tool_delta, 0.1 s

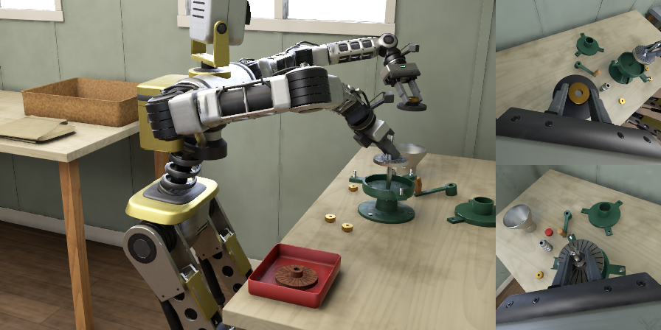R 373 453 1447, 65 71 28, 41 -1 -91, 24. L 508 383 1767, 29 71 -64, -91 0 -40, 37. Base. Camera 1425, 0 32 95, 100 0 0

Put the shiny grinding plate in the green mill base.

R473499526500500500489 L501500498500500500488 B500500500
